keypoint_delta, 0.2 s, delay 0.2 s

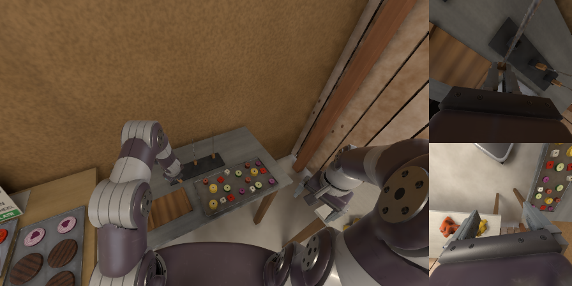R 308 525 223, 1 100 0, -64 0 77, 94. L -205 776 485, -11 94 33, 59 -20 78, 15. Base. Camera 910, 0 73 68, 100 0 0

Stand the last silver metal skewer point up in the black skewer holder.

R500500500500500500500500500 L526510494461474532460463559 B500500500
